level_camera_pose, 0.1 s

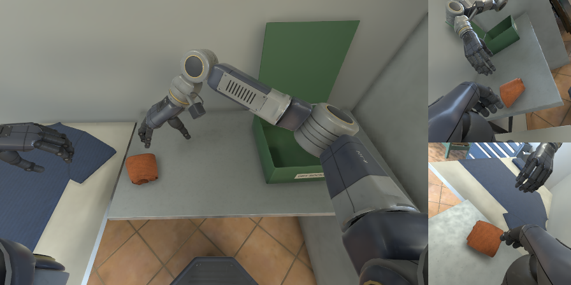R -135 422 343, 1 100 0, -97 1 -23, 96, tips 15 -12 123, 21 106 124, 4 107 126, -12 107 121, -28 104 102. L -397 393 245, 13 99 5, -92 14 -38, 53, tips 15 -13 125, 21 -80 125, 4 -81 126, -12 -81 122, -28 -83 109. Base. Head 0 52. Camera 544, 0 78 62, 100 0 0
R466606336501600500403501477096t500500500i500500500m500500500r500500500l500500500 L401598311513599505408514462053t500500500i500500500m500500500r500500500l500500500 B500500500 E500500

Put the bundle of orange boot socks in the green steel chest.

R456608334500600500403500477096i500499500 Lm500499500r500501500
